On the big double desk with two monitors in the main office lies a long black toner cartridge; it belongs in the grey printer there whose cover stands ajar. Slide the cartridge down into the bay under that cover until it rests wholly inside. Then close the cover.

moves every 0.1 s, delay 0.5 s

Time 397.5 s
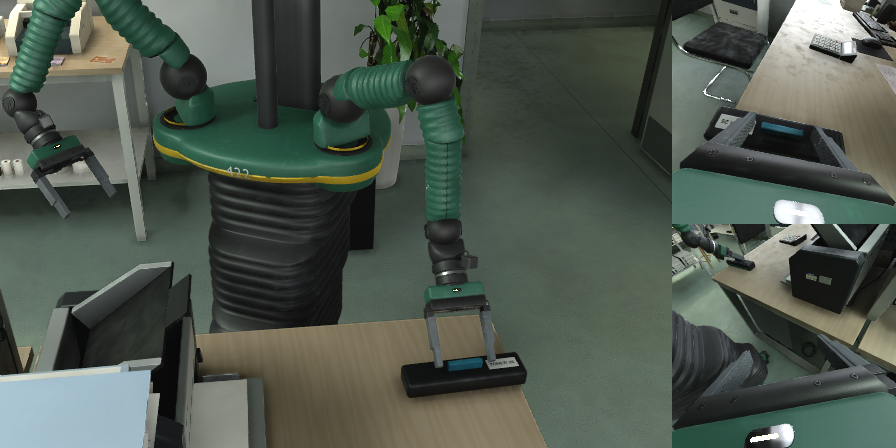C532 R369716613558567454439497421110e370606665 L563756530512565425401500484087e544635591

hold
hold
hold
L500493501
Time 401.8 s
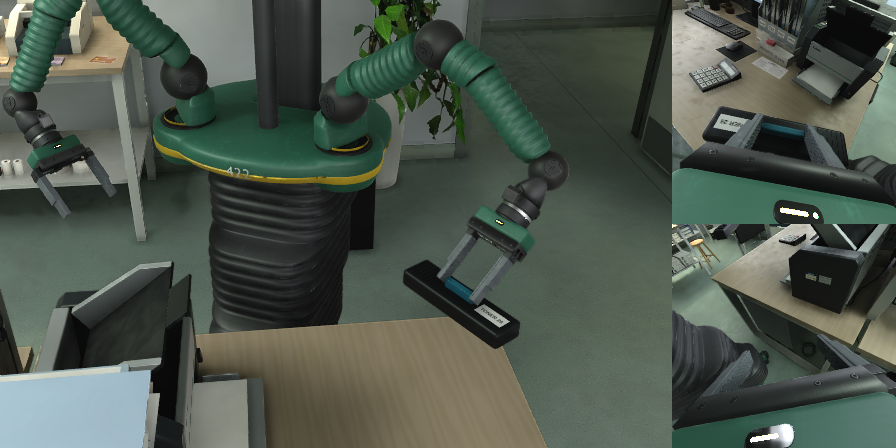C532 R368716614557567453439497421110e370606665 L554709527438564455440500580070e549622605

B501499429
B500499430
B500500434
L501496503 B500500440
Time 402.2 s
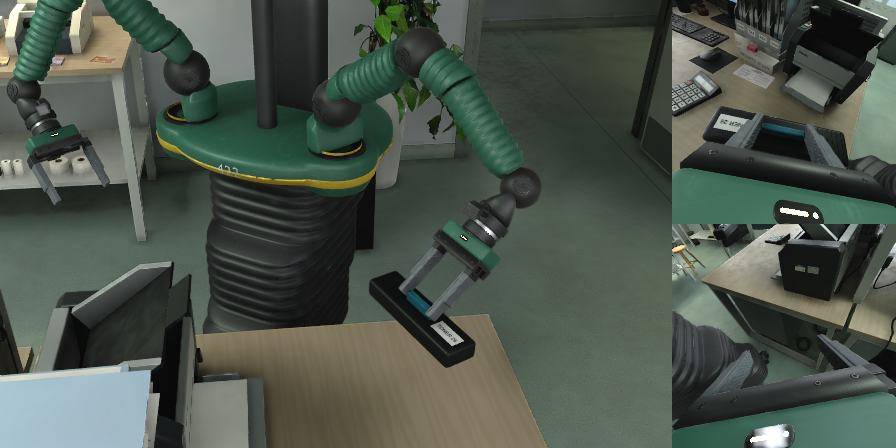C532 R360716627550567446428497430110e368606676 L531709516433564464452499588070e539622595

B500499449
B500499461
B500500475
B500500489
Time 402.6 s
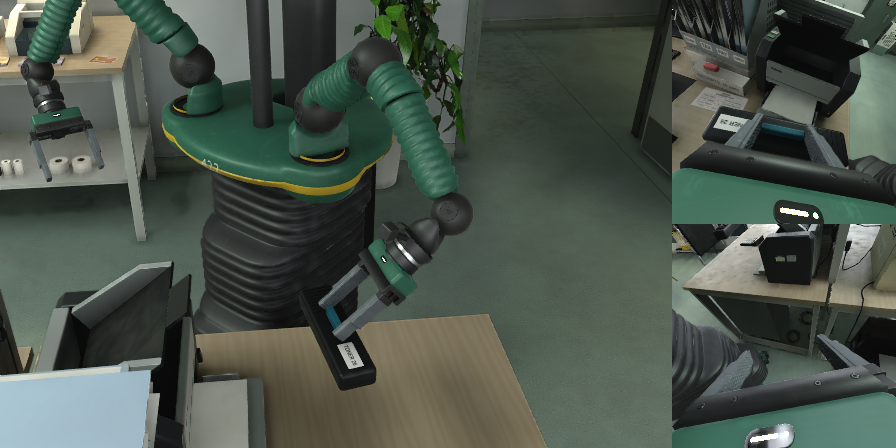C532 R350716651538567436415498447110e369606697 L493709505426565479472500596070e518622581

hold
hold
hold
hold
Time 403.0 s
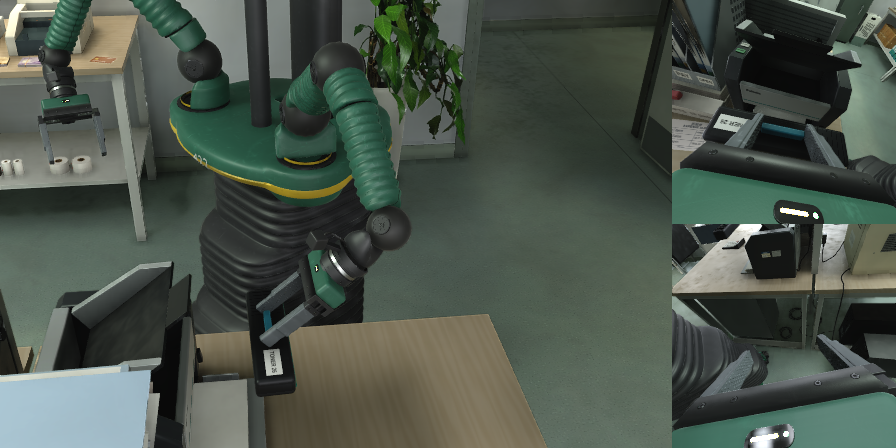C532 R347716668528567431408497460110e373606712 L468709503424565490486500599070e502622574

hold
L495496501
L487496500
L475496497500501500500
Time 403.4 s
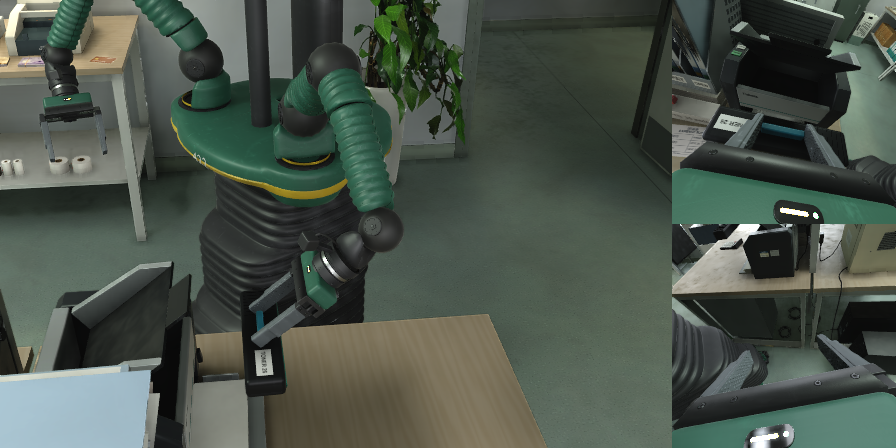C532 R347716669527567431408497461110e374606714 L466709503424564491487500599070e499622573

L466497495
L460496495499501500500
L458495495499501501500
L457493496
L459492496
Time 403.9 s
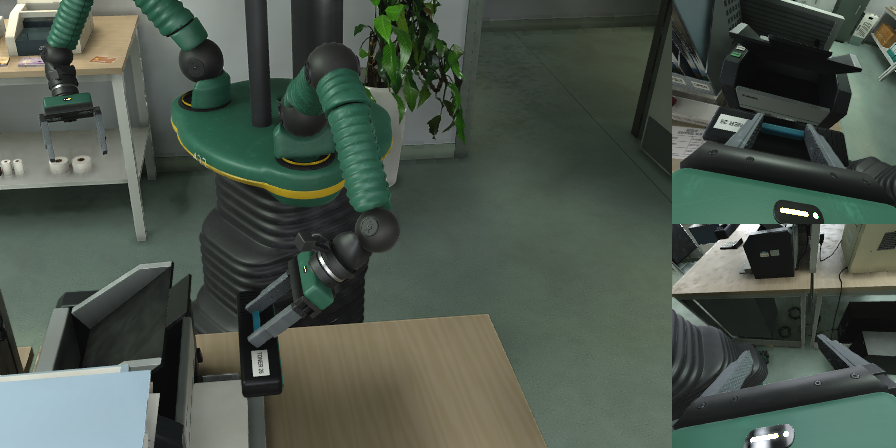C532 R347716669527567431408497461110e374606714 L464709503424564490487500599070e498622573

L461490497499501500500
L464489498
L473485499
L483481500
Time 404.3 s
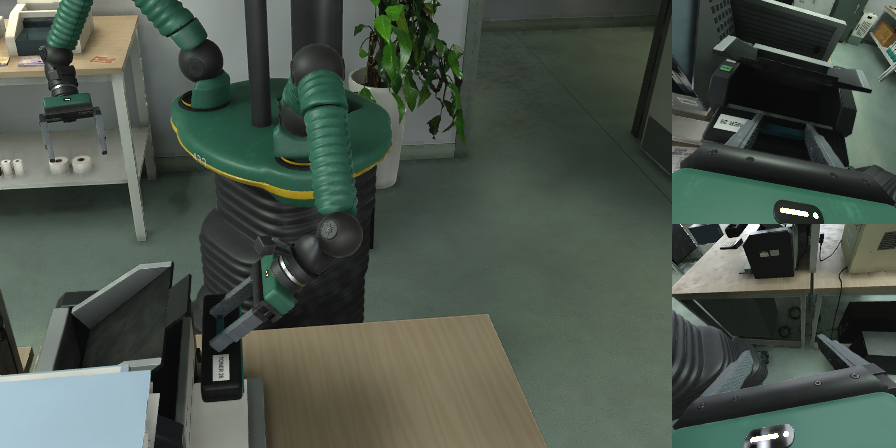C532 R347716669527567431408497461110e374606714 L447709500424564492489500599070e492622572

L489479501
L489478501
L489484501
L490495501
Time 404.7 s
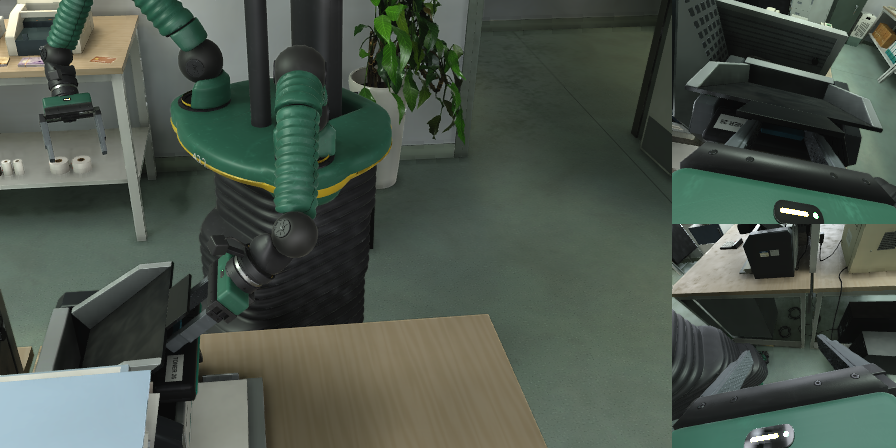C532 R347716669527567431408497461110e374606714 L432707498424564492490500599070e484623571

L491511501
L492524502
L496531502
L499530501
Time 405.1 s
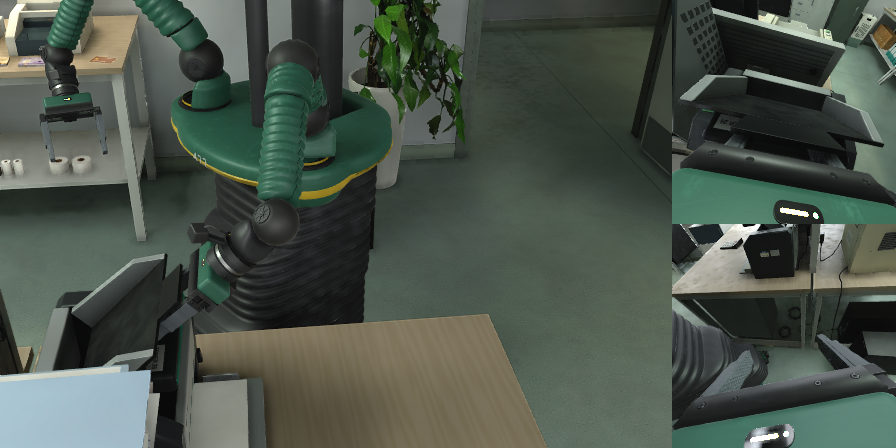C532 R348716669527567431408497461110e374606714 L425700497424565492490500599070e482620573

L500529502
L500528502
L498526502
L496523501
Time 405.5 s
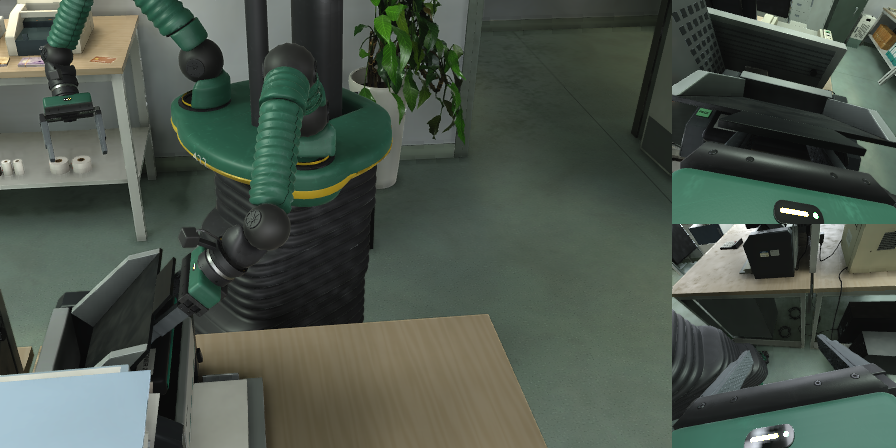C532 R347716669527567431408497461110e374606714 L422703497424564492490500599070e481623571

L493518501
L491514501
L490511501
L491510501
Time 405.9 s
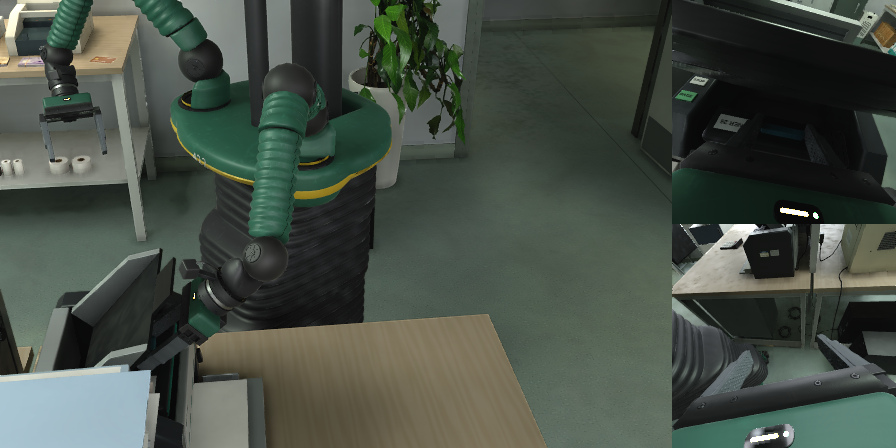C532 R347716669527567431408497461110e374606714 L420719497424564492490500599070e481630566

L494508501
L498505501
L501501502
hold
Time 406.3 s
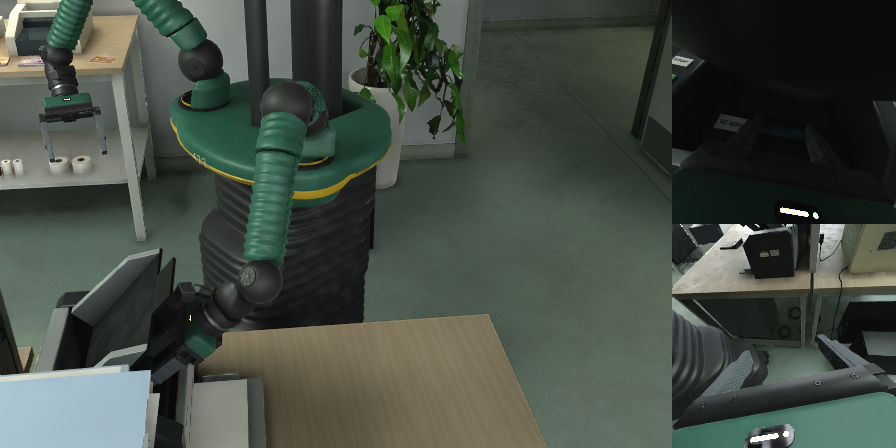C532 R347716669527567431408497461110e374606714 L417729496424564492490500600070e480636563

hold
hold
L500500501500500500511
L500499501
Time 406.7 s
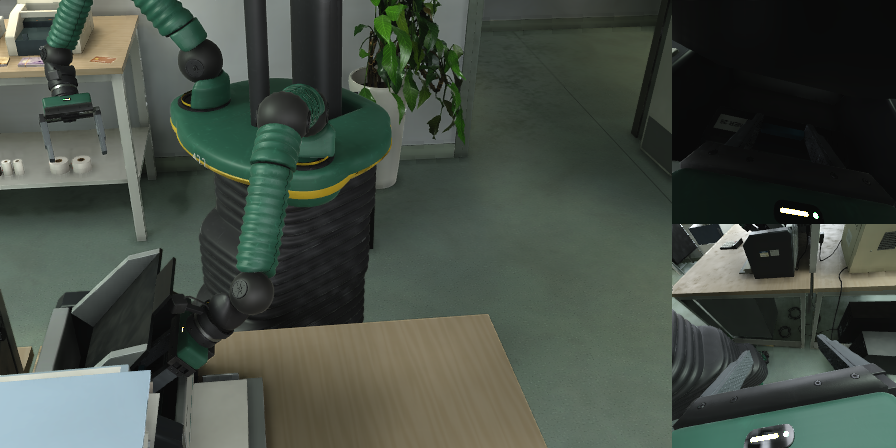C532 R347716669527567431408497461110e374606714 L414734496424564492490500600070e478640561

L500497500
L501496500
L505492501
L510487503
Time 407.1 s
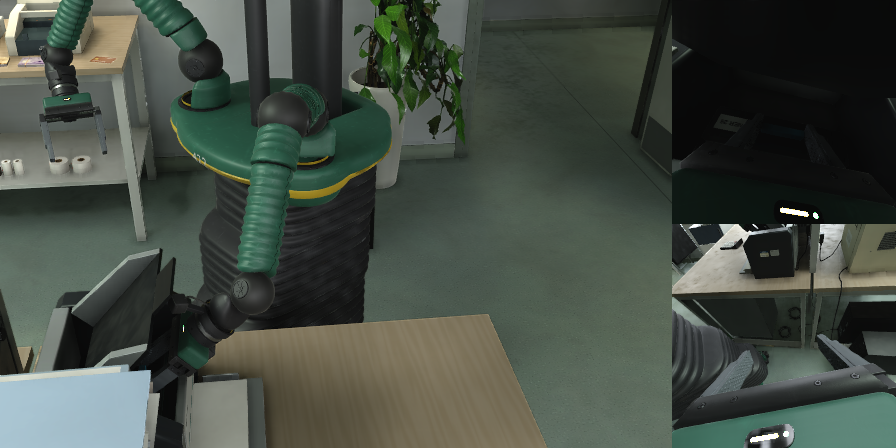C532 R347716669527567431408497461110e374606714 L414734496424564492490500599070e478640561

L518479504
L525472504
L530468504
L531466505500500499500
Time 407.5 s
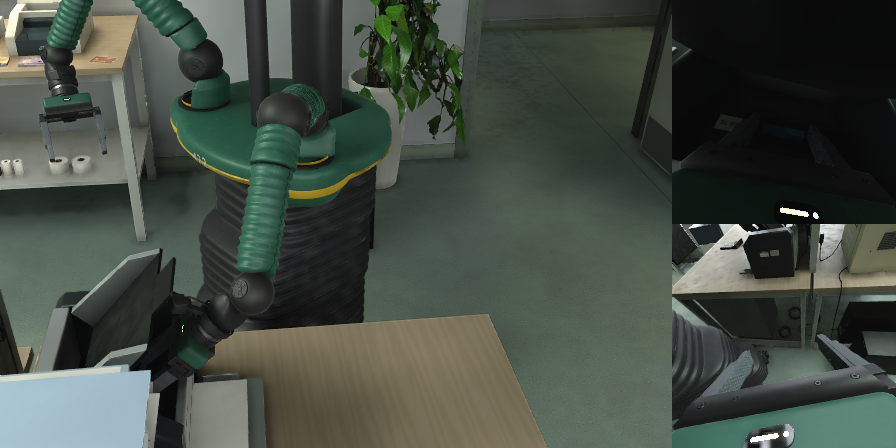C532 R347716669527567431408497461110e374606714 L414734496424564492490500599081e478640561

L532464505500500497500
L533461505501500496500
L532457505501501495500
L528454504501501494500
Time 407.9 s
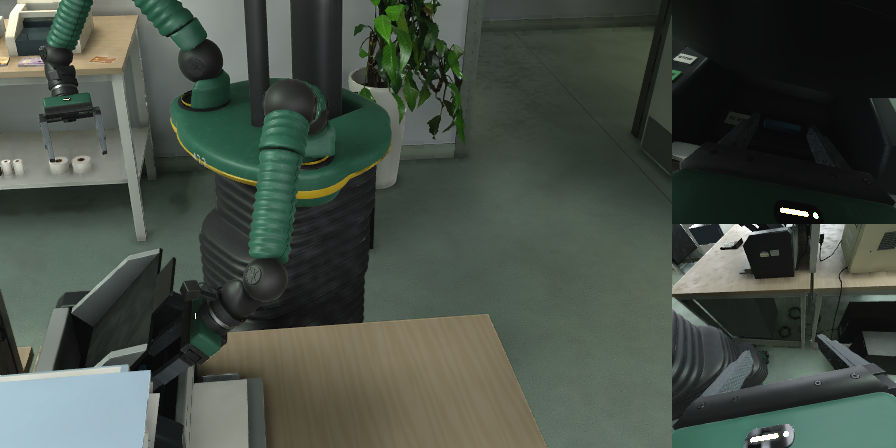C532 R347716669527567431408497461110e374606714 L421726497424564492489500599081e482634564

L519451503501501495500
L510448502501500495500
L503446501501500495500
L498447501500500496500
